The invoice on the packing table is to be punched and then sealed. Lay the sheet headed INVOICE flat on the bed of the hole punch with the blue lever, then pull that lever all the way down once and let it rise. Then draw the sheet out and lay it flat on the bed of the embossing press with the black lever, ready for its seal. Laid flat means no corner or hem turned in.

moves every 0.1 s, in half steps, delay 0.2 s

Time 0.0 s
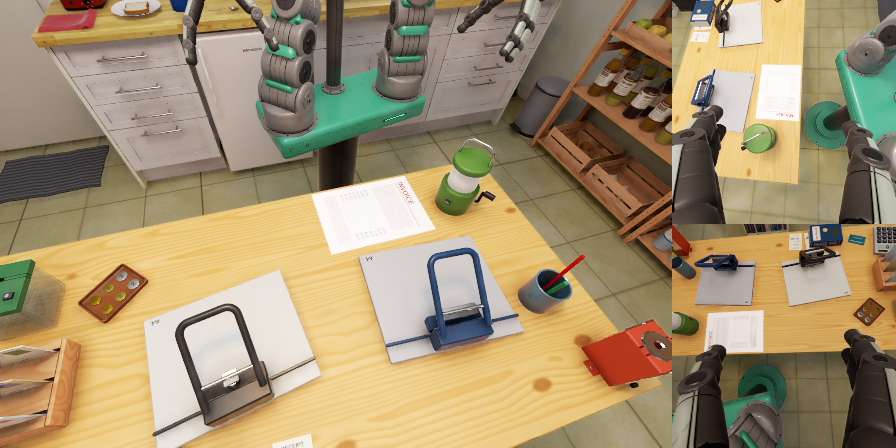C554 R458568399520584449405504469126t500425646i512574647m488574647e460505496 L580568420448581475469509595126t500575645i512426647m488426647e612509501

hold
Rt500498499i500503499m500503499
Rt500490494i500510495m500510495
Rt500481487i500520488m500520488
Rt500477483i500524484m500524484
Rt500482485i500520486m500520486
Rt500490491
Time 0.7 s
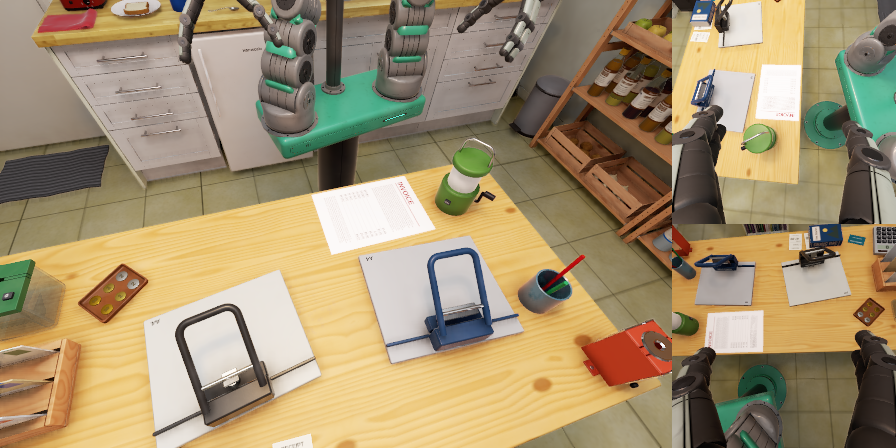C554 R458568399520584449405504469126t500405632i512595634m488595634e460505496 L580568420448582475469509595126t500575645i512426647m488426647e612509501

hold
hold
R502502498t500500501i500499500m500499500
R516518492502500502500t500506505i500493504m500493504
R534536485504500502500t500512510i500487508m500487508
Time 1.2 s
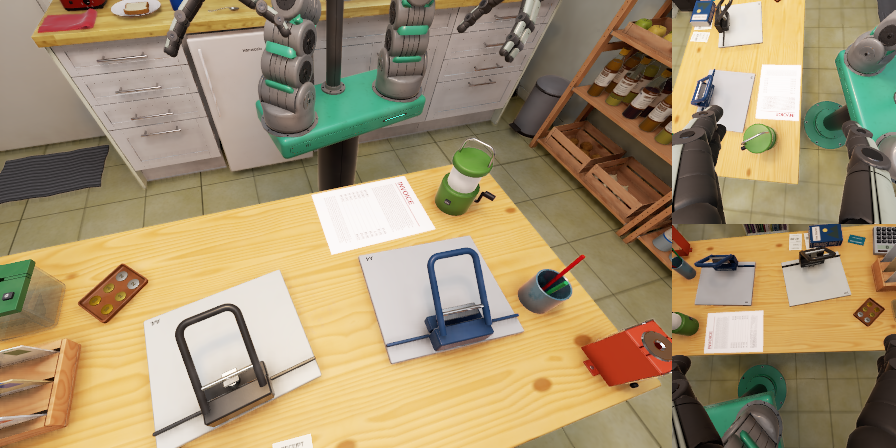C554 R458568399520584449405504469126t500398626i512602629m488602629e460505496 L580568420448582475469509595126t500575645i512426647m488426647e611509501

R551554479508498504500t500509508i500495504m500495504
R563566472508498504500t500506504i500494504m500494504
R567574468508498504500t500501501i500499500m500499500
R569574468510498504500t500503502i500498501m500498501
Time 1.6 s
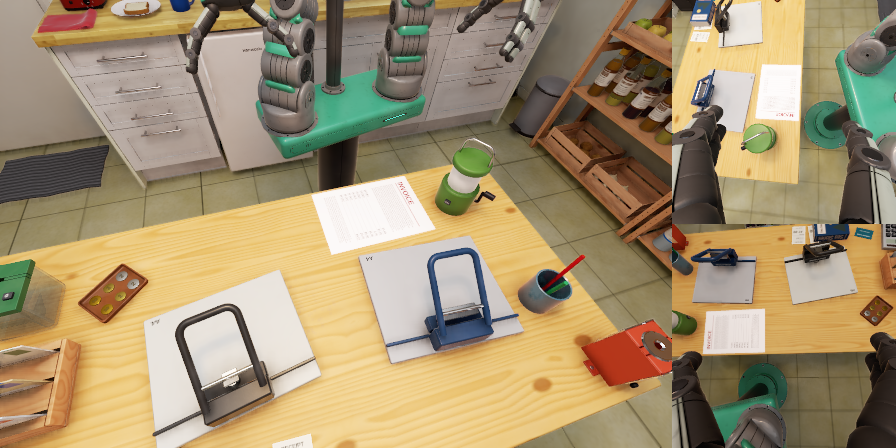C554 R466577395518586453405503469126t500408634i512593635m488593635e466505488 L580568420448582475469509595126t500575645i512426647m488426647e611509501

R571574468510500504500t500500501i500497502m500497502
R571576466508500504500t500510505i500489506m500489506
R571578466508498504500t500501501i500498502m500498502
R571576468508498504500
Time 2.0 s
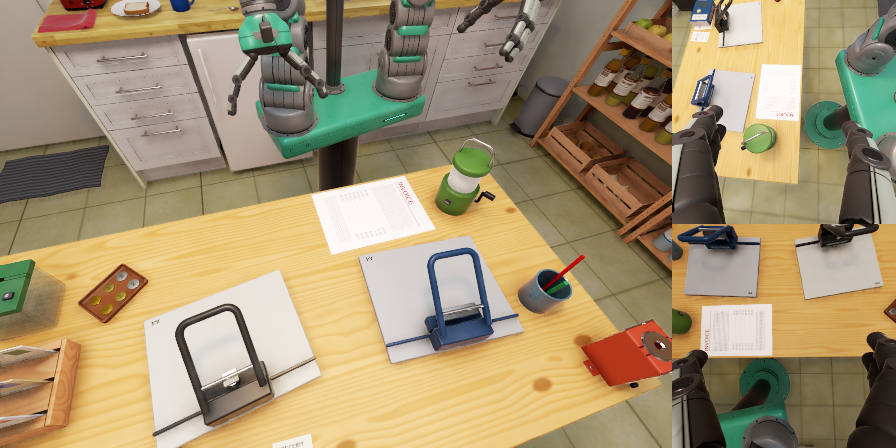C554 R483595387515591460405502468126t500411637i512587638m488587638e474506473 L580568420448582475469509595126t500575645i512426647m488426647e611509501

R571576468510498504500i500503498m500503498
R571574466510498504500
R571576464508498504500
R571574466508498504500
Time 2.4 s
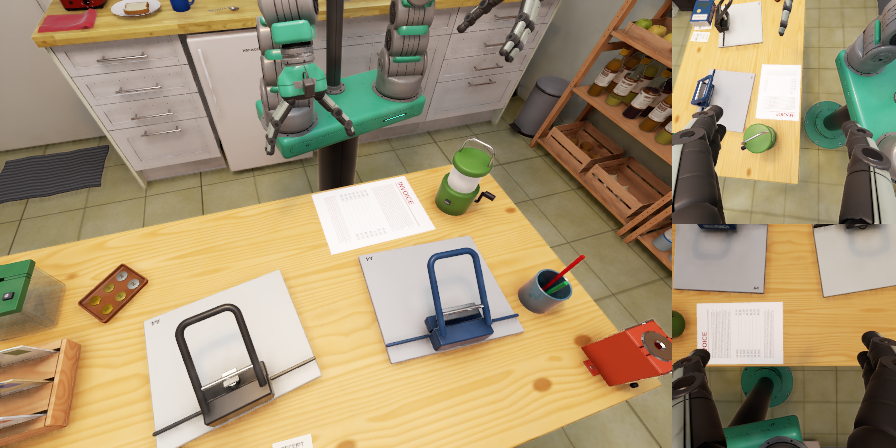C554 R497610381512594467405501467126t500411637i512588638m488588638e486511455 L580568420448582475469509595126t500575645i512426647m488426647e611509501

R571576468508498504500
R571576466508500502500
R571576466510500502500
R569578468510498504500
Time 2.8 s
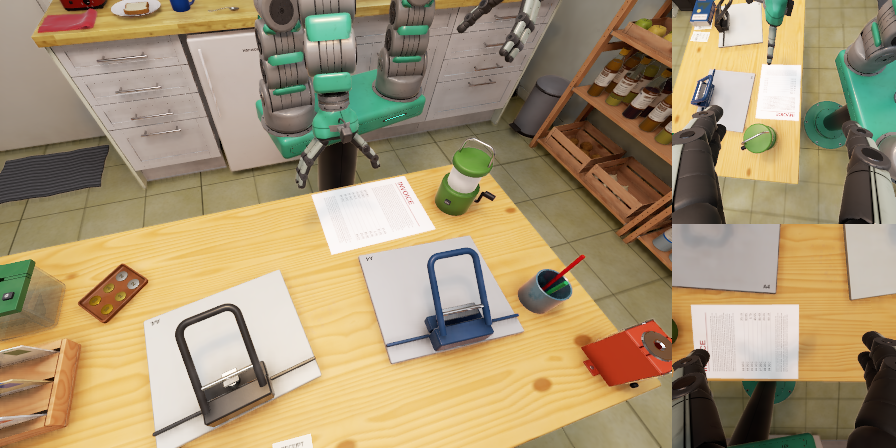C554 R514628373509596474406500467126t500411637i512588638m488588638e501518437 L580568420448582475469509595126t500575645i512426647m488426647e611509501

R565582470510498504500
R557586472508498502500
R536594481508498502500
R516596490508498502500
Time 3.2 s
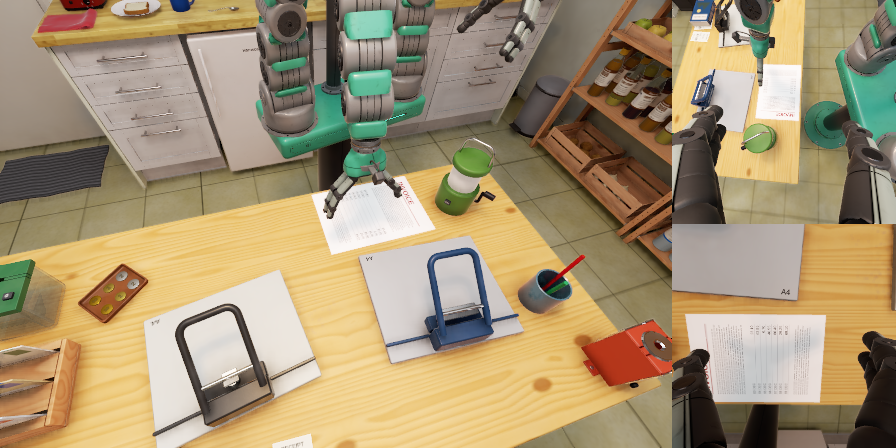C554 R527644367505598481406499465126t500411637i512588638m488588638e517530420 L580568420448582475469509594126t500575645i512426647m488426647e611509501

R504578494506500502500
R500558498
R500530500
hold
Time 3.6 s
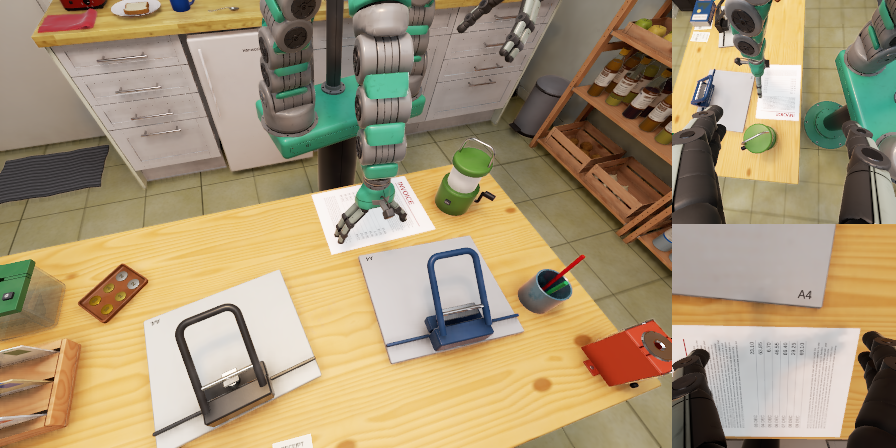C554 R530662365503599487407498465126t500411637i512588638m488588638e522541408 L580568420448582475469509595126t500575645i512426647m488426647e611509501

hold
R498500500
hold
hold
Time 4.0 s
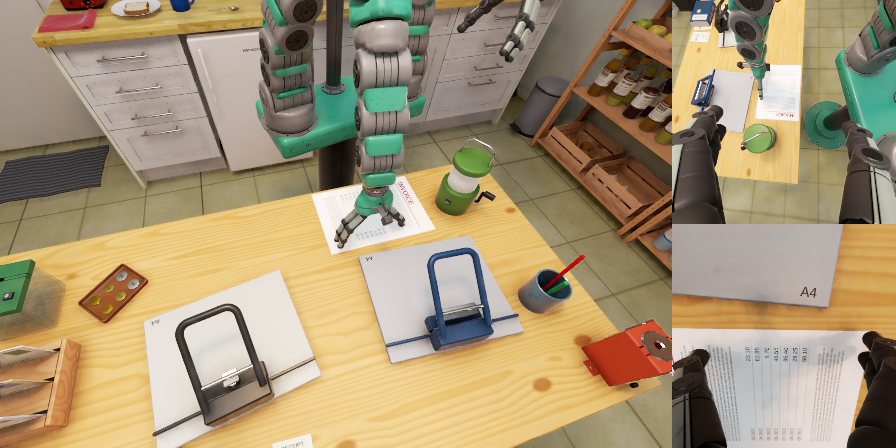C554 R530664365504599486406499465126t500411637i512588638m488588638e522541407 L580568420448582475469509595126t500575645i512426647m488426647e612509501

R500504500
R500508500
R498510500
R498510500
R500512502
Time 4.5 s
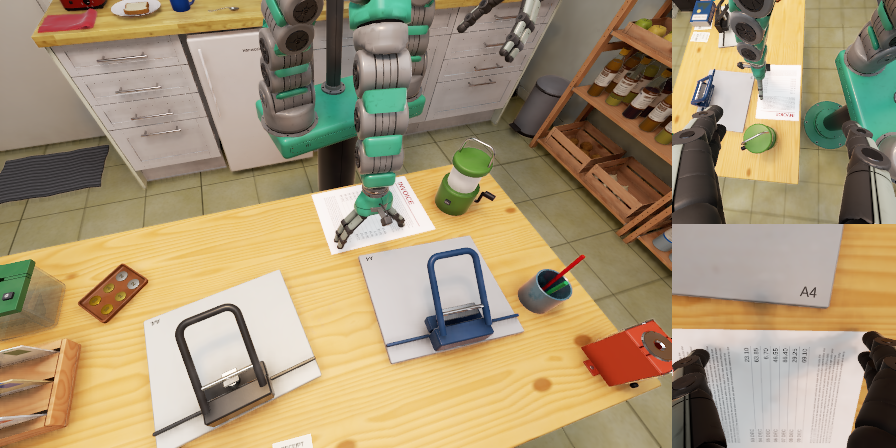C554 R530665365504599486406499465126t500411637i512588638m488588638e522542406 L580568420448582475469509595126t500575645i512426647m488426647e611509501

R500512502
R500512500
R500512500
R500510500
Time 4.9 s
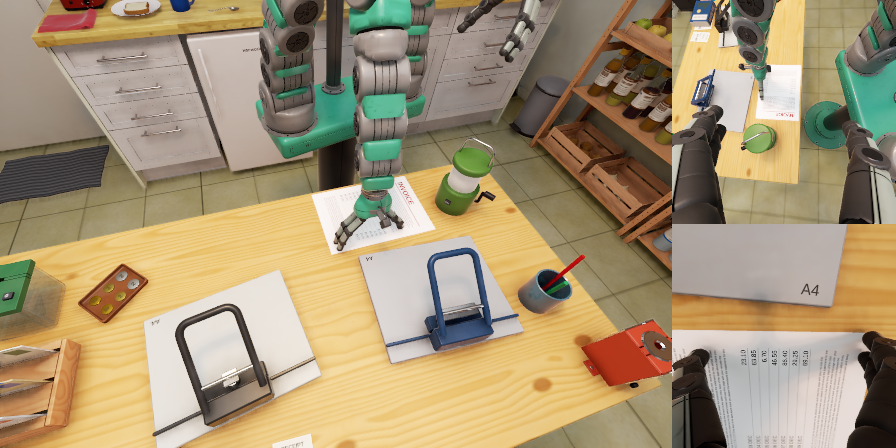C554 R530668365504599487406499465126t500411637i512588638m488588638e522544405 L580568420448582475469509595126t500575645i512426647m488426647e612509501

R502510500
R500498500
Rt500501501
hold
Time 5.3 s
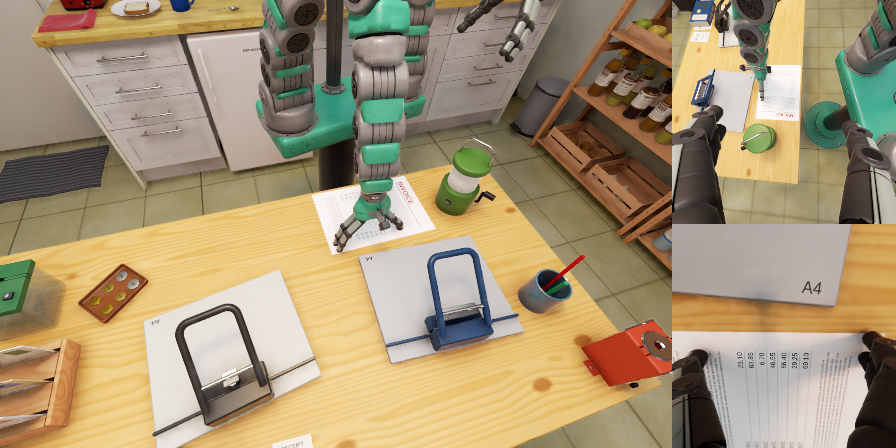C554 R530669365504599487406499465126t500410636i512588638m488588637e521544404 L580568420448582475469509595126t500575645i512426647m488426647e611509501

hold
hold
hold
R502504498t500501500
R500506498
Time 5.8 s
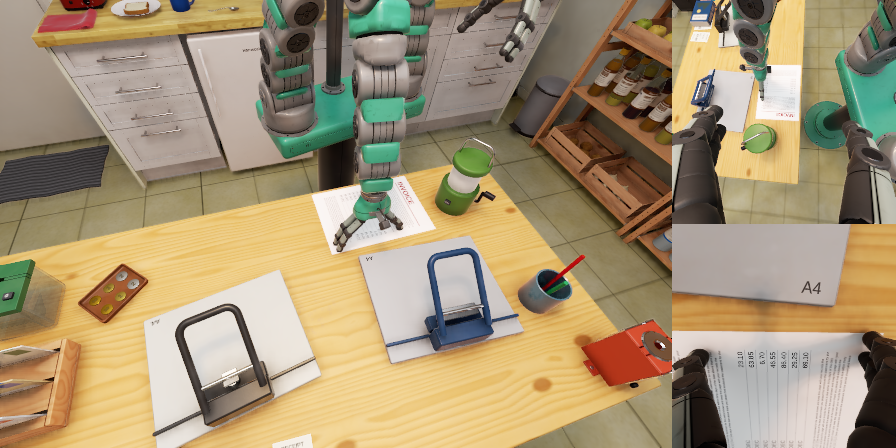C554 R530669365504599487406499465126t500411637i512588638m488588637e522544405 L580568420448582475469509595126t500575645i512426647m488426647e612509501

R494506496500496502500
R486504492500490502500
R474504487500482500500t500502501m500501500
R461504481498476500500
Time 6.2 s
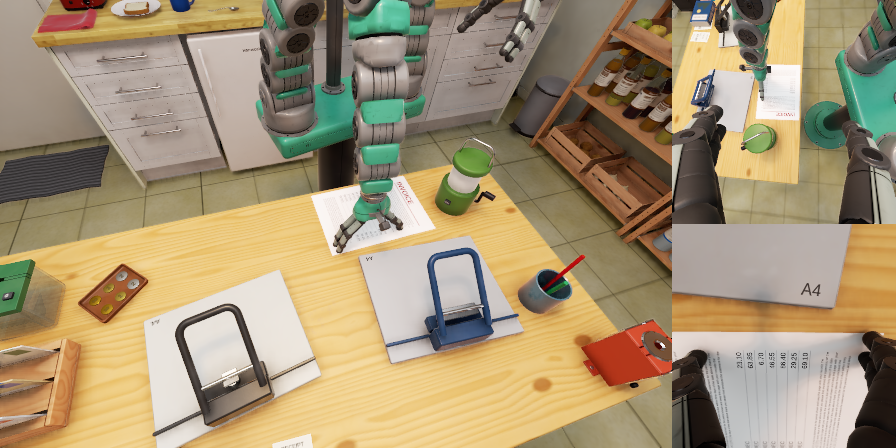C554 R528669364504599487408499460126t500409635i512588638m488588637e520545403 L580568420448581475469509595126t500575645i512426647m488426647e612509501

R455504477498472500500
R451504475500470500500
R453504477500468502500
R461504481500472502500t500501501
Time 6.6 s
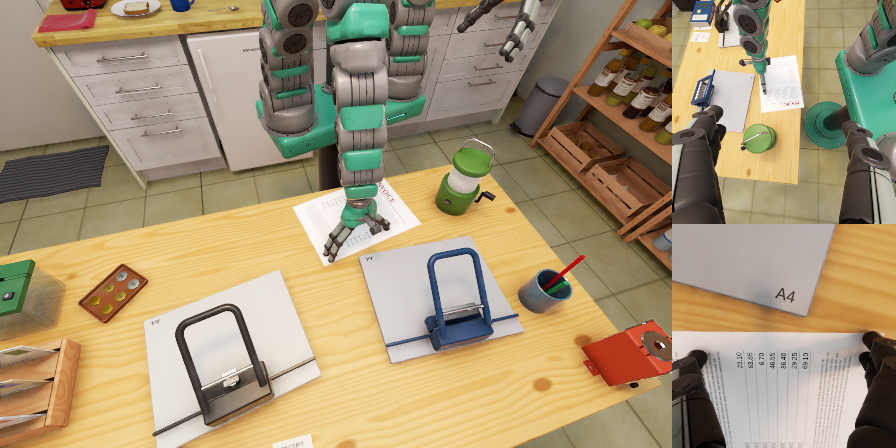C554 R519669359507599488419499442126t500410635i512588638m488589637e509544396 L580568420448581475469509595126t500575645i512426647m488426647e612509501

R479504481500480500500
R496502482500486500500
R502502488
hold
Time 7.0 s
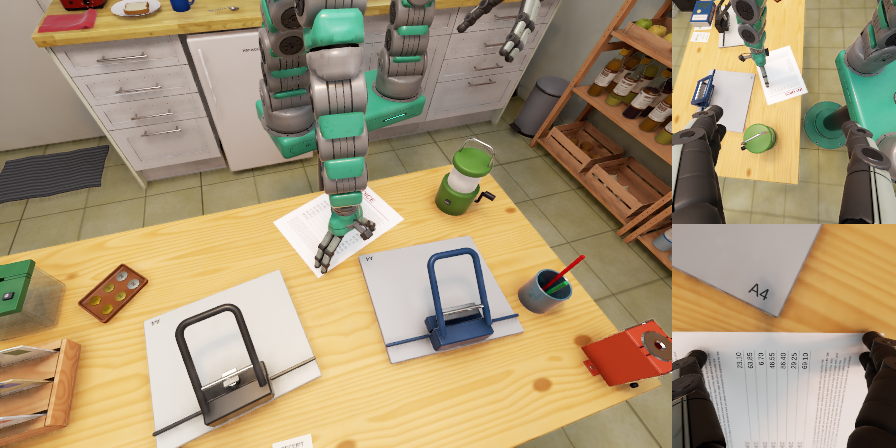C554 R515669356509599489427499432126t500410636i512588638m488589637e502544391 L580568420448581475469509595126t500575645i512426647m488426647e612509501

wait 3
Rt500504502i500498501m500497501
R500500498t500507505i500495503m500495503
Rt500509505i500494503m500494503
Rm500494503
Rt500509504i500496502m500494503
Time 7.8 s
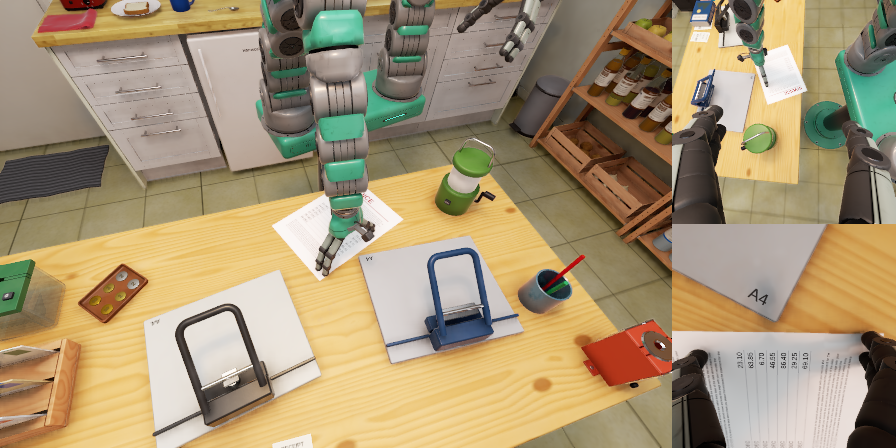C554 R515669355509599490428499431126t500411637i512585639m488587638e501544391 L580568420448582475469509595126t500575645i512426647m488426647e612509501

Rt500508504
R500504500m500495503
hold
hold
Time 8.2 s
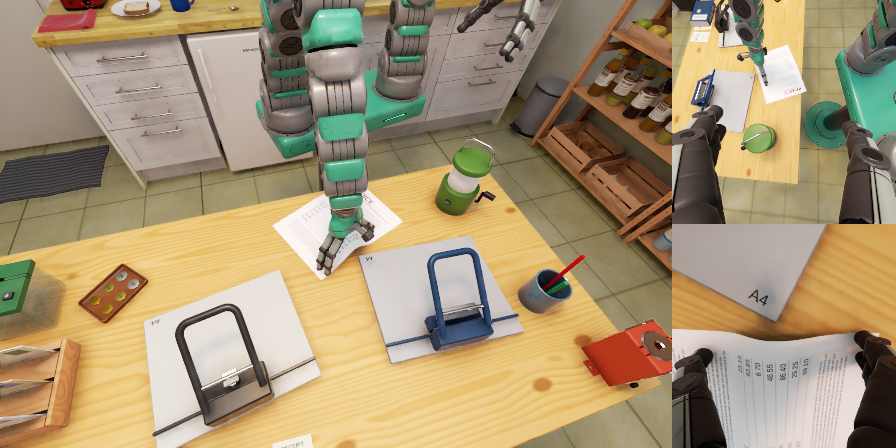C554 R515669355509599490428500431126t500415638i512580642m488585639e501544391 L580568420448582475469509595126t500575645i512426647m488426647e612509501

R512504494498498502500
R526504487498496500500t500505503m500496502
R539504477498496500500i500501500
R545504473498496502500
R539506475m500497502
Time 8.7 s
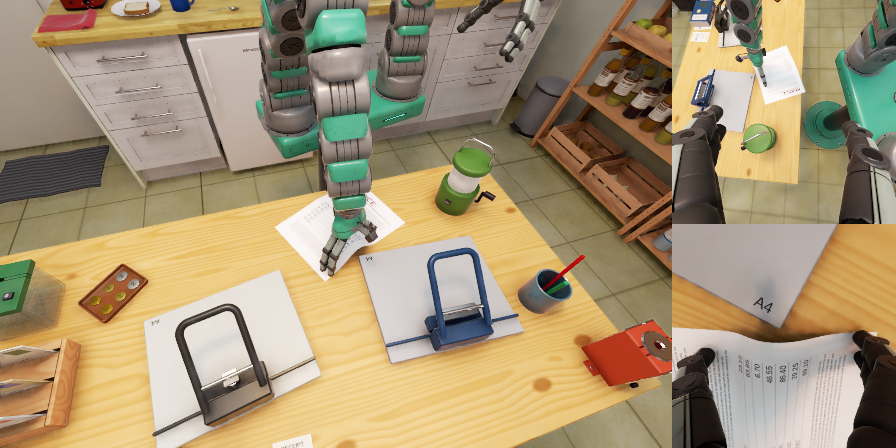C554 R519669354510599490429500430126t500417640i512580642m488584640e504544390 L580568420448582475469509595126t500575645i512426647m488426647e611509501

R528506483i500499501
R516506490
Rt500504503m500496502
hold
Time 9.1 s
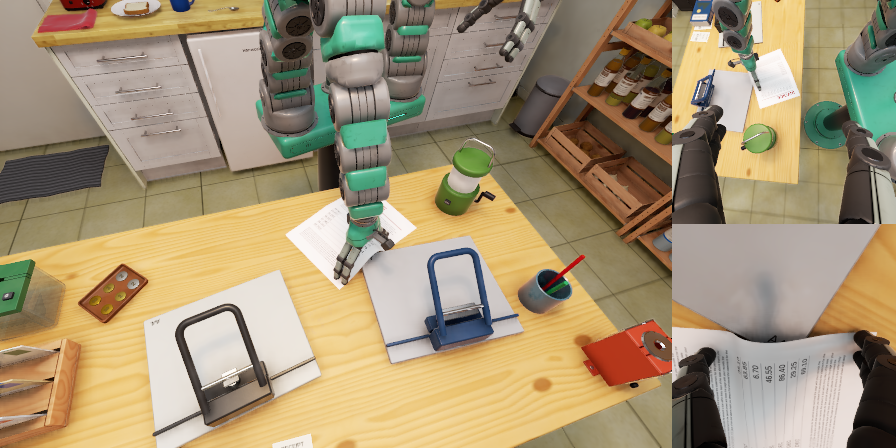C554 R526668349509599490430500429126t500416640i512581642m488584640e509546388 L580568420448582475469509595126t500575645i512426647m488426647e611509501

Rt500505503i500498501
R502506498t500506503m500495503
R500500500500500500500t500505502m500496502
hold
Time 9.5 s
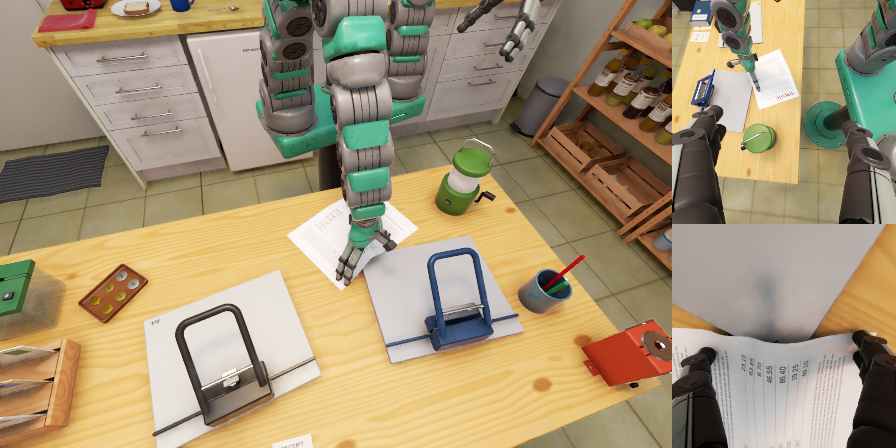C554 R526668349510599490430500428126t500417640i512579643m488584640e509546388 L580568420448582475469509595126t500575645i512426647m488426647e612509501

Rm500496502
Rt500502501
hold
R500500500500500500500
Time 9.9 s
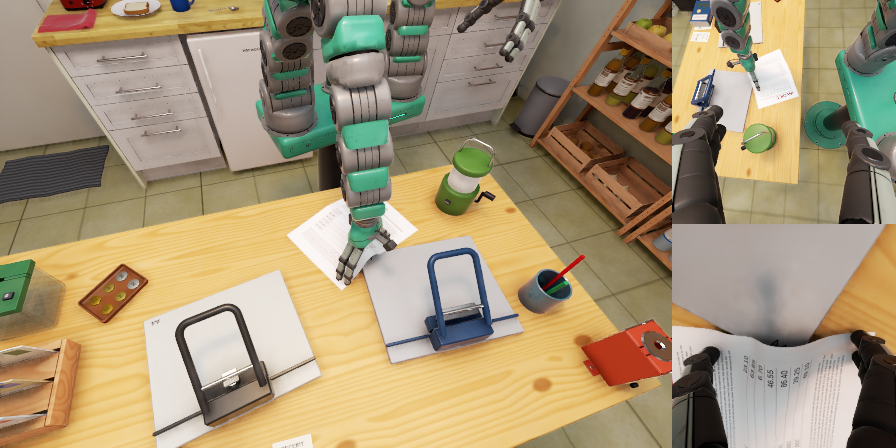C554 R526668349510599491430500428126t500421642i512579643m488582641e509546388 L580568420448582475469509595126t500575645i512426647m488426647e612509501

Rm500496502
Rt500502501
Ri500499501
R500500500
Rm500496502
Rt500502501
Ri500499500m500496502
Rt500502501
Rt500499500i500502499m500499501
Rt500493497i500507496m500504498
Rt500490494i500510494m500507496
Rt500491494i500509495m500507495
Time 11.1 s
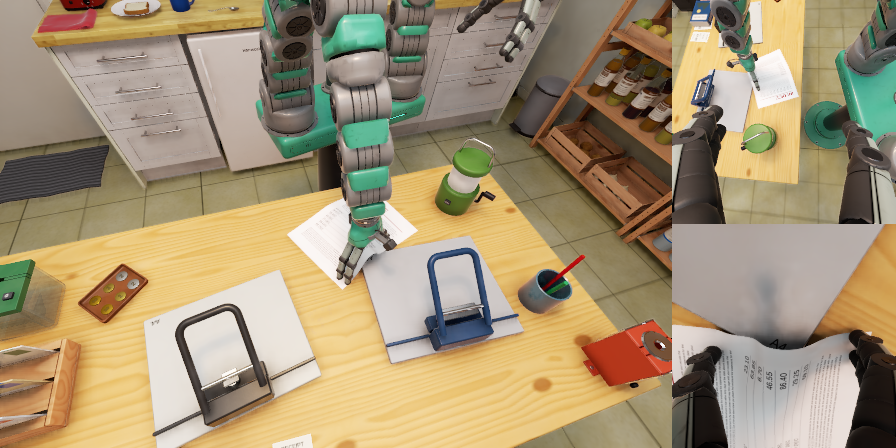C554 R526668349510599491430500428126t500418641i512581642m488582642e509545388 L580568420448582475469509595126t500575645i512426647m488426647e611509501

hold
Rt500498499
Rm500501500
R500498500
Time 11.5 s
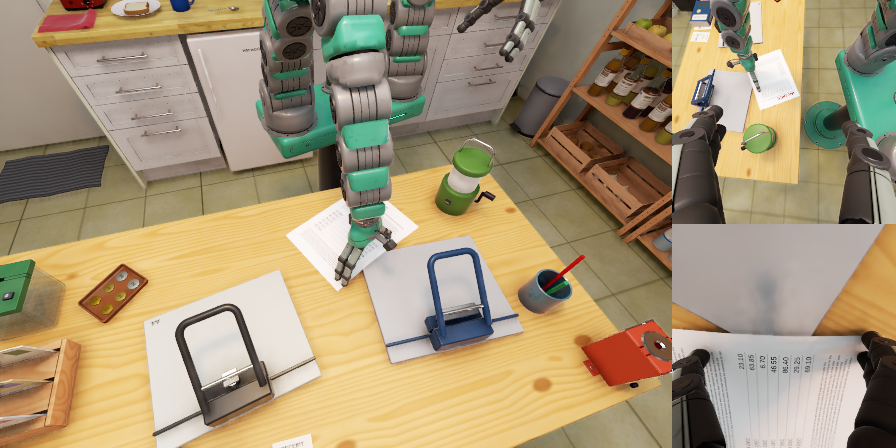C554 R526668349510599491430500428126t500411636i512588638m488588637e509545388 L580568420448582475469509595126t500575645i512426647m488426647e611509501

R502486498498500502500
R498472500496498502500
R480466517498486500500
R461468537500470500500
R445482551502460500500
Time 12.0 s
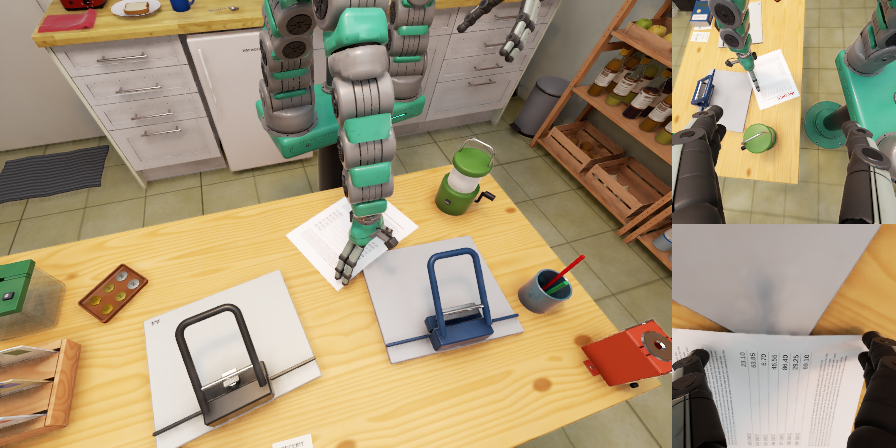C554 R525663350510599489433498425126t500411637i512588638m488588638e507541391 L580568420448581475469509595126t500575645i512426647m488426647e612509501

R438496560502454500500
R438502560502452500500
R443506552500456502500
R463516533500472502500
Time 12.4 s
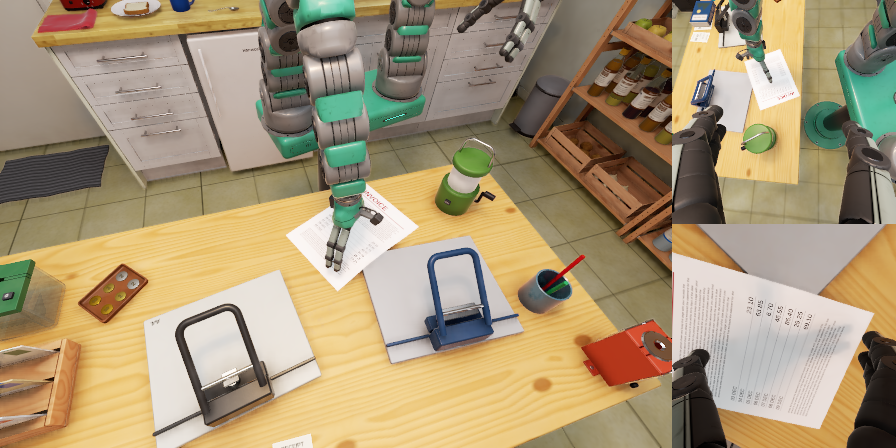C554 R512661362513599493462499408126t500411637i512588638m488588638e490537396 L580568420448581475469509595126t500575645i512426647m488426647e612509501

R484526514502488500500
R494520506
hold
hold
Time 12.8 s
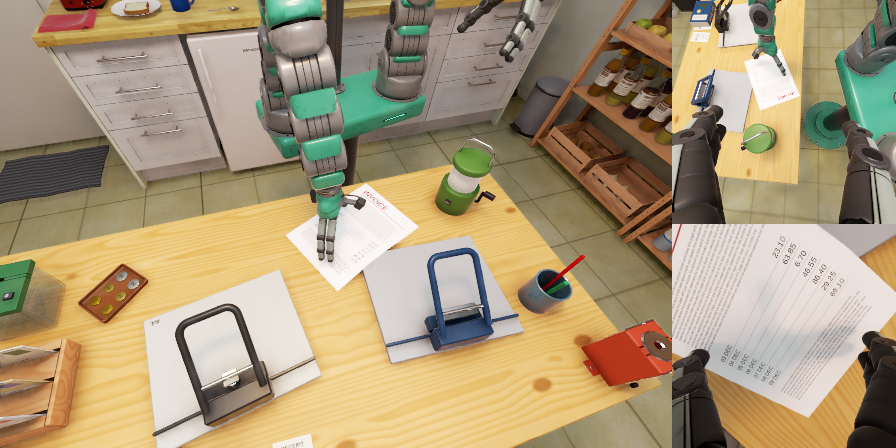C554 R507665367514599495474499403126t500411637i512588638m488588638e484539395 L580568420448581475469509595126t500575645i512426647m488426647e612509501

R502500500
hold
hold
R500512500
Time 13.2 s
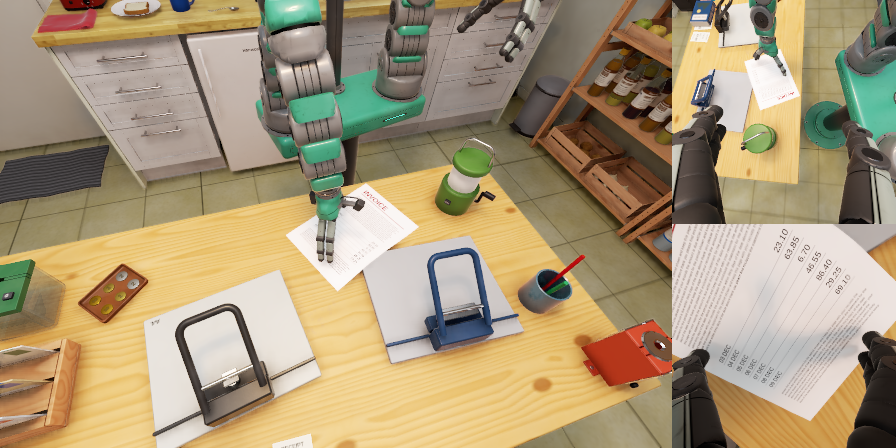C554 R507665367514599495474499403126t500411637i512588638m488588638e485539395 L580568420448582475469509595126t500575645i512426647m488426647e611509501

R500524500
R500522500498502500500
R500516500
R500510500
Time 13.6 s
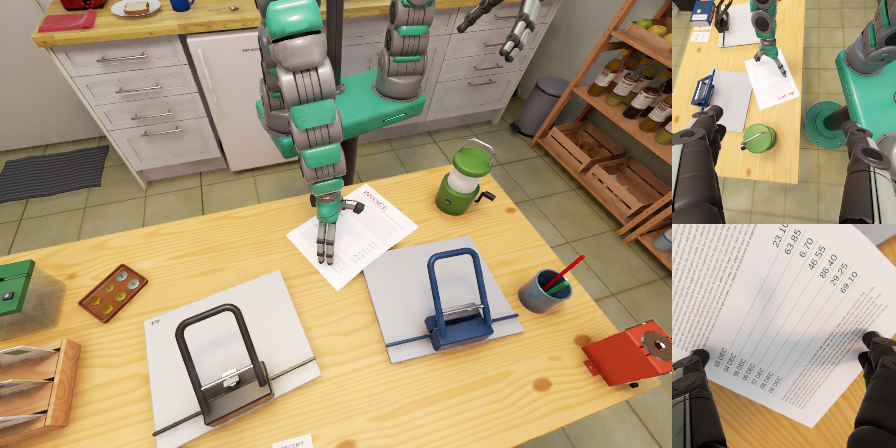C554 R507668367513599495473498404126t500411637i512588638m488588638e486541393 L580568420448582475469509595126t500575645i512426647m488426647e611509501

hold
R506504496500504502500
R514504492500508502500t500502501
R524504483500514500500
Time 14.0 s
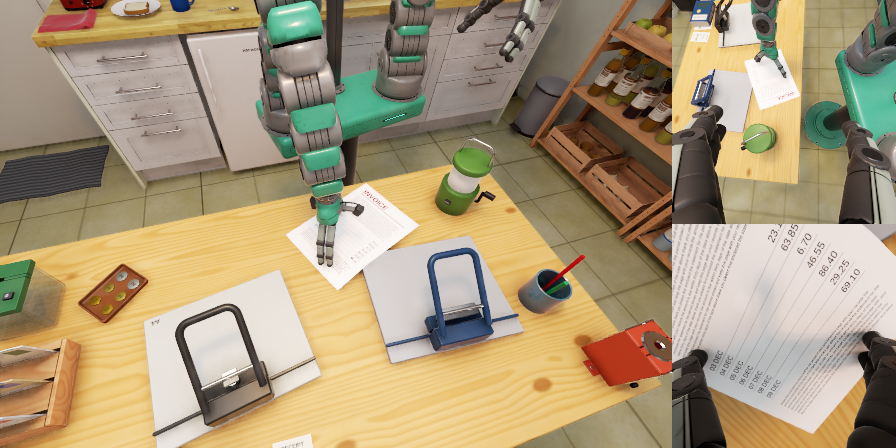C554 R508669366513599495471499404126t500409636i512588638m488588638e486542392 L580568420448582475469509595126t500575645i512426647m488426647e611509501

R533504477500522500500
R541504471498526500500t500503502m500499500
R547504465498530500500t500503501
R549504463498530500500
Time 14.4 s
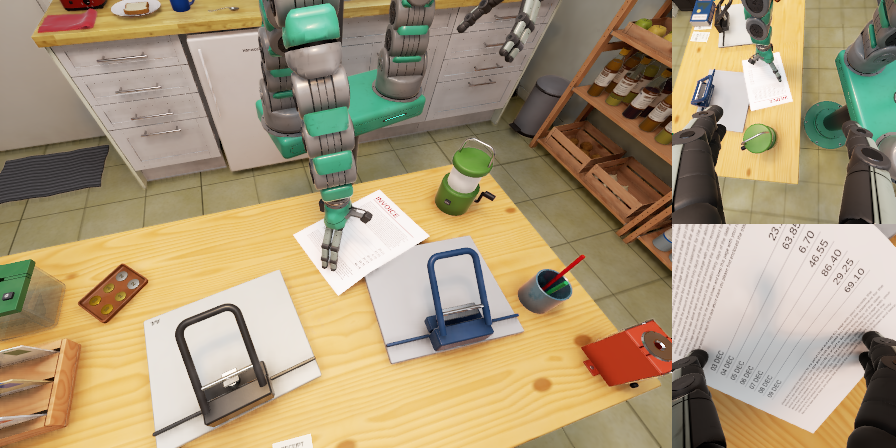C554 R515669361512599493456499410126t500410636i512588638m488588638e495543391 L580568420448582475469509595126t500575645i512426647m488426647e611509501

R551504465498530500500t500503502
R555502467498528500500t500501500i500498501m500499500
R555502467498524500500t500499500
R543504477498514500500i500497501
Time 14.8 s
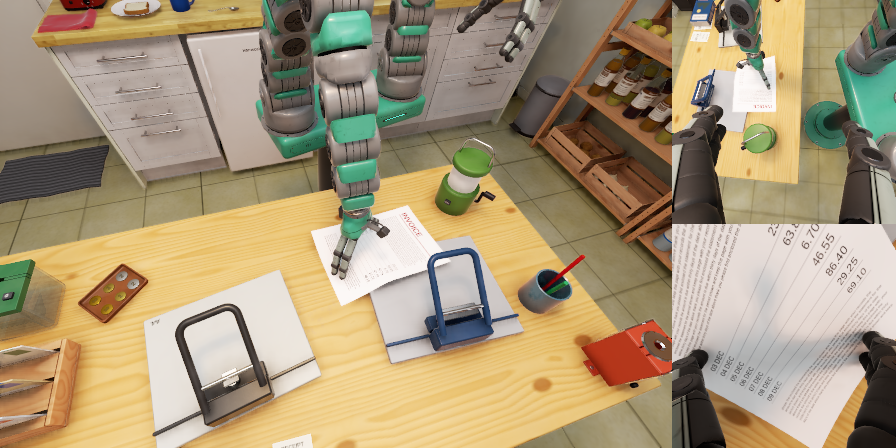C554 R525669354510599491440499420126t500411636i512588638m488588637e508545390 L580568420448582475469509595126t500575645i512426647m488426647e611509501

R530498485498506500500
R518478490
R512456496496504496500
R526454499484516490500
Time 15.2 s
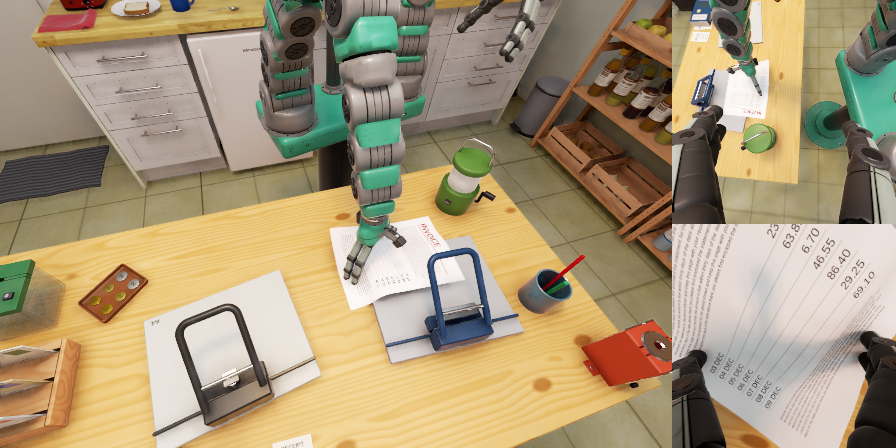C554 R532666351509599489434498425126t500409636i512585639m488588637e515546391 L580568420448582475469509595126t500575645i512426647m488426647e611509501

R548468503472530483500
R560484502463538479500t500502501i500503499m500501500
R564496502461540477500i500502499m500502499
R564500502461540477500t500502501m500502499
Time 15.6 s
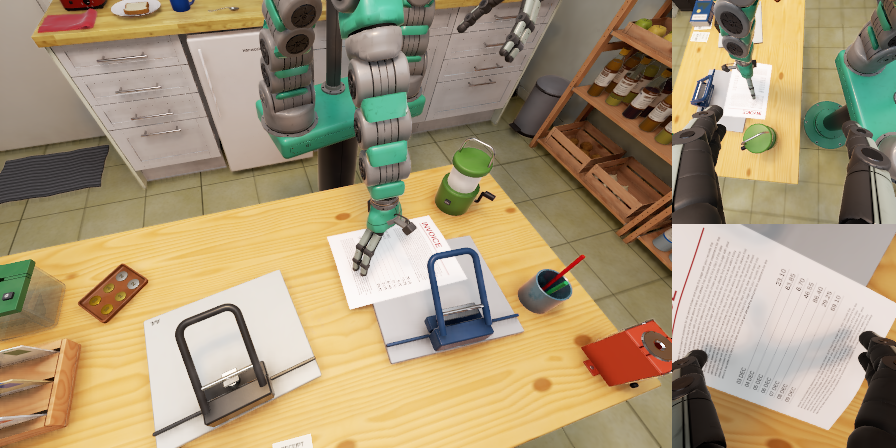C554 R541660350516594470420494440126t500410636i512586639m488588637e518541403 L580568420448582475469509595126t500575645i512426647m488426647e611509501

R560504504463538479500i500501499m500499501
R546506503470530483500
R530508503478520489500
R516504502488510494500
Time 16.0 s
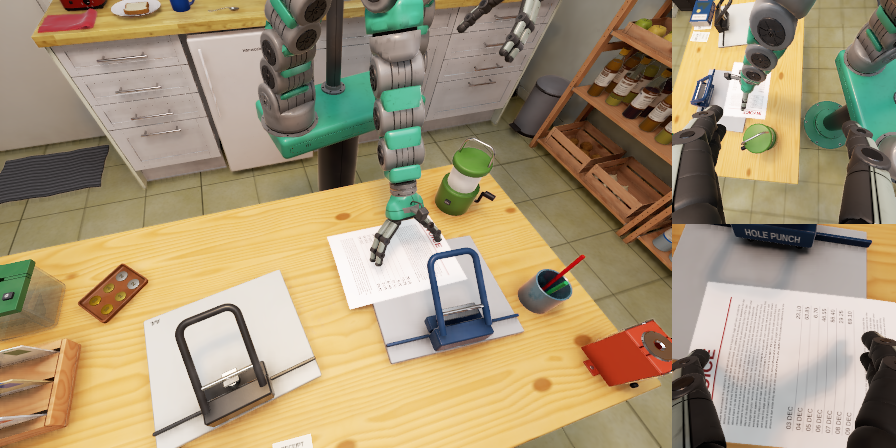C554 R553660350517580443406495465126t500411637i512588638m488589637e532547415 L580568420448582475469509595126t500575645i512426647m488426647e611509501

R506502500496504498500
hold
hold
R488504486500498500500
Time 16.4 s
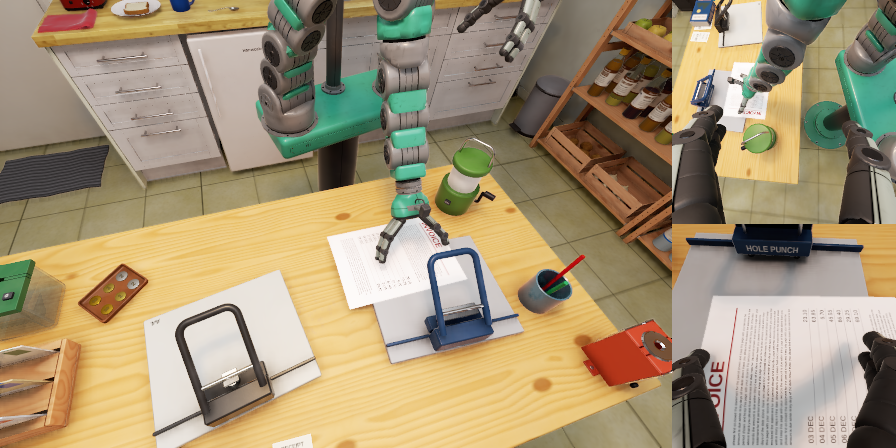C554 R555661350516577438405496470126t500411637i512588638m488588638e535549417 L580568420448582475469509595126t500575645i512426647m488426647e611509501

R473508477
R480514483500498500500
R494518494
R498518500
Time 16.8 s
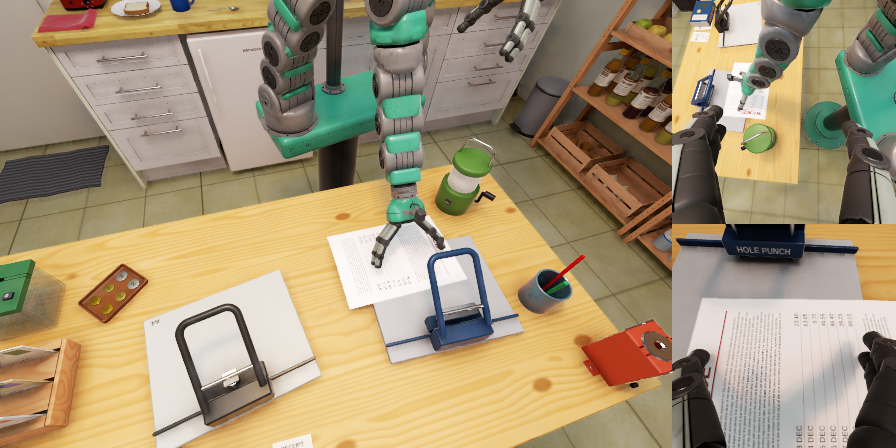C554 R552663347517577438405496469126t500411637i512588638m488588638e530550411 L580568420448581475469509595126t500575645i512426647m488426647e612509501

R500514502
R500510500
hold
R506504496t500499500
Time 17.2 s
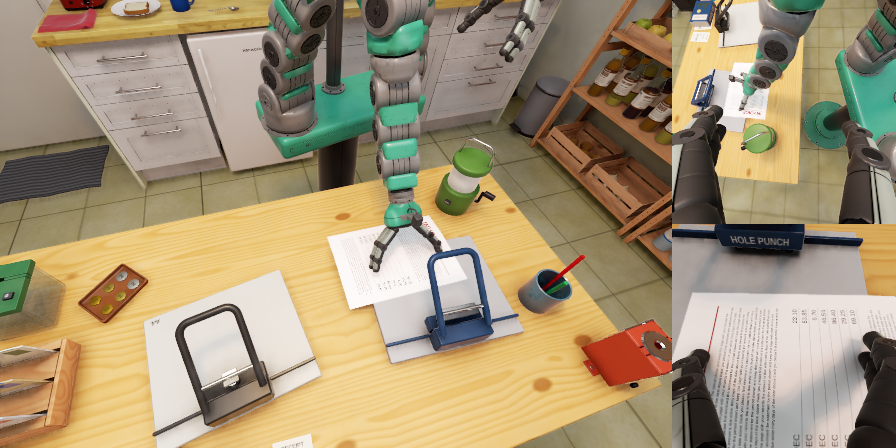C554 R552665347517577438405496469126t500411636i512588638m488588638e530552408 L580568420448582475469509595126t500575645i512426647m488426647e611509501

R516504490500502500500
R530504481
R539504475500504502500t500501500m500498501
R543504475i500499501
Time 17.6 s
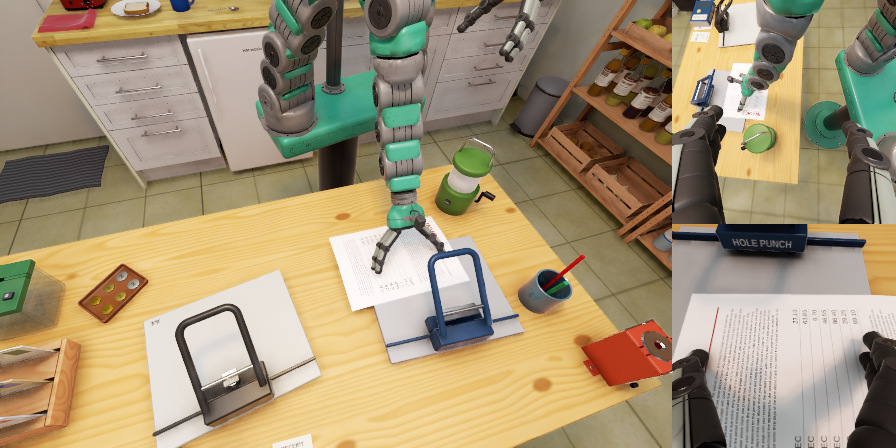C554 R555665344517576438405496469126t500410636i512588638m488589637e534553409 L580568420448582475469509595126t500575645i512426647m488426647e611509501

R545504475500502500500
R537504479500502500500
R524500487498502500500t500501501
R510482498
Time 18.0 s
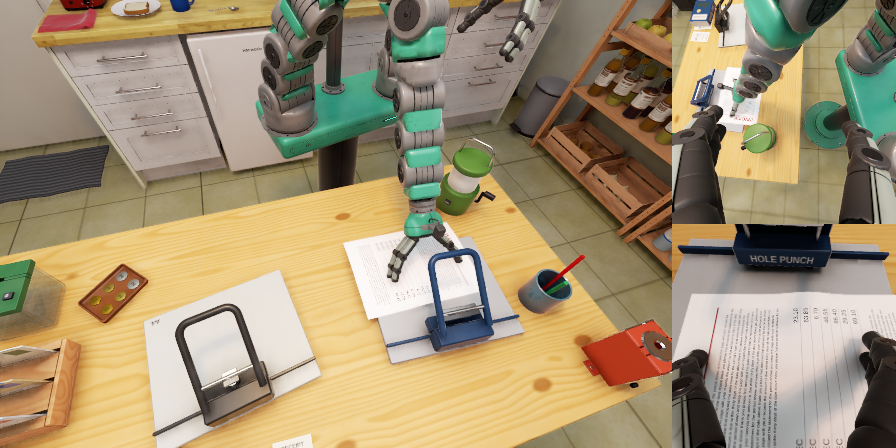C554 R564665339515577438404496472126t500410636i512587638m488589637e544557412 L580568420448582475469509595126t500575645i512426647m488426647e611509501

R500464510
R491470540i500501499m500501500
R484486566m500501500
R484500564e495486546
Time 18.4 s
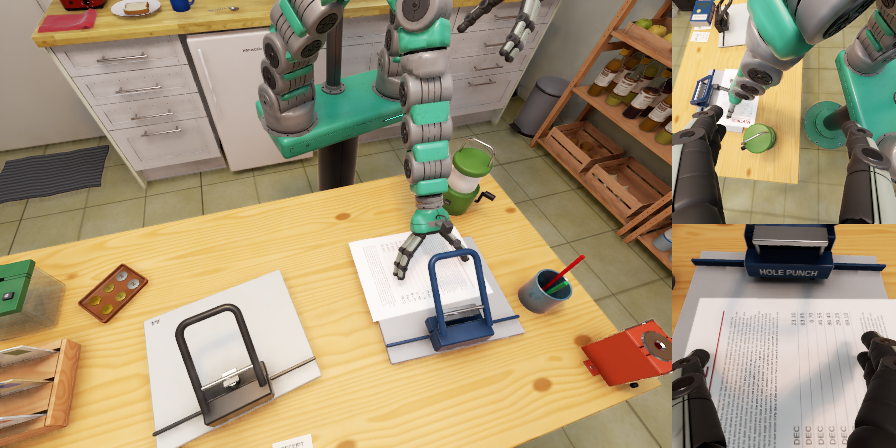C554 R564660345515576437404496472126t500411637i512587638m488588638e545554419 L580568420448581475469509595126t500575645i512426647m488426647e612509501

R487508546e503498534
R493506524e504500516
R496504508e502500506
Re502502502
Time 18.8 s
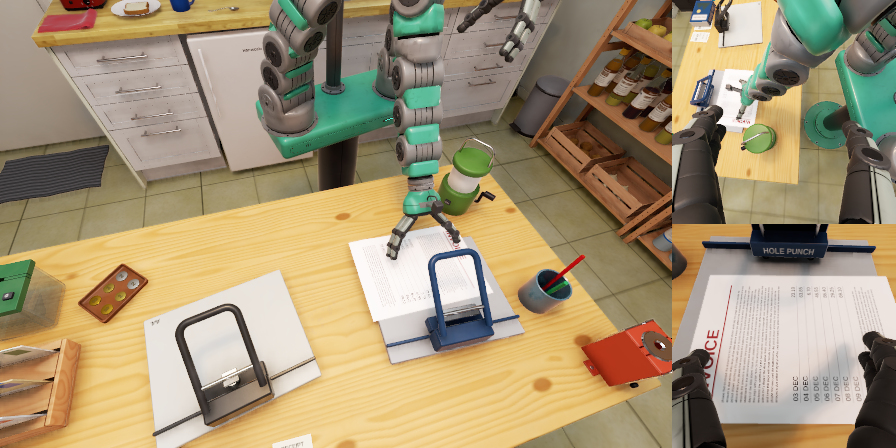C554 R562661353515576437404496472126t500411637i512588638m488588638e543551425 L580568420448581475469509595126t500575645i512426647m488426647e612509501

hold
R496500498
R480504495
R466510493500498500500
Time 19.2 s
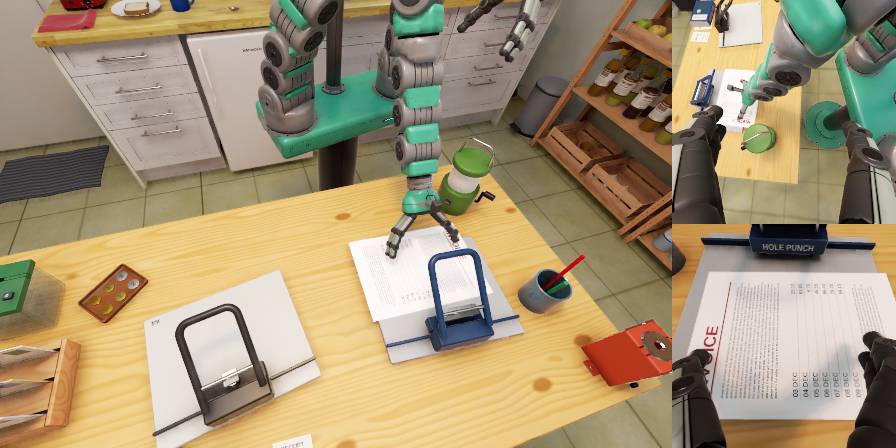C554 R561661353515576437404496472126t500411637i512588638m488588638e543552425 L580568420448582475469509595126t500575645i512426647m488426647e612509501

R476514495
R494516498500498500500
R500516498
R500514500
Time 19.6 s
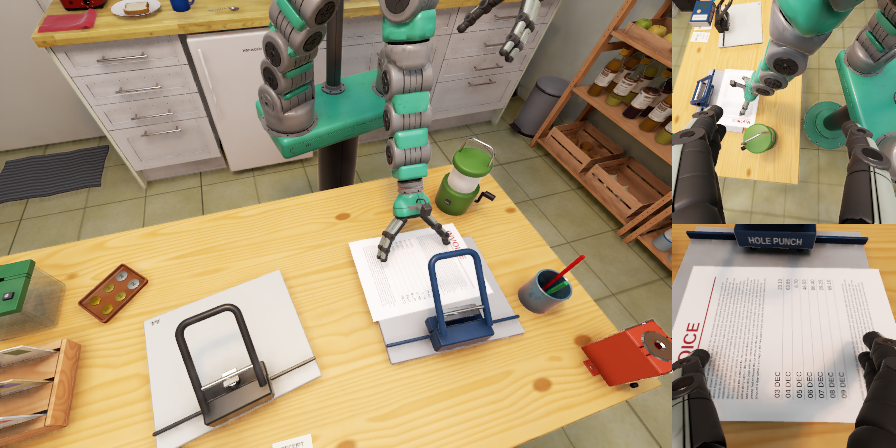C554 R557664352516576438404496471126t500411637i512588638m488588638e538552418 L580568420448581475469509595126t500575645i512426647m488426647e612509501

R500510502
R502506500
R510504494
R518504488500502500500
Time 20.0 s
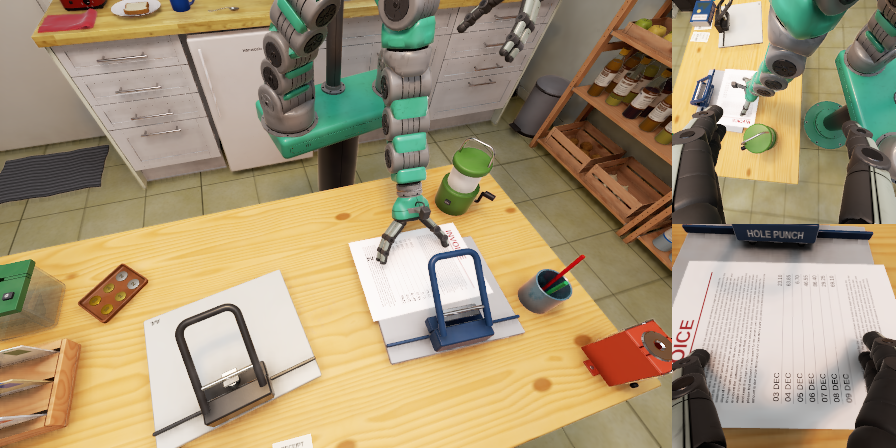C554 R557665352516576437405496471126t500411637i512588638m488589638e538553417 L580568420448582475469509595126t500575645i512426647m488426647e611509501

R522504483500504500500m500499500
R522504485t500499500
R514504490
Rm500499501
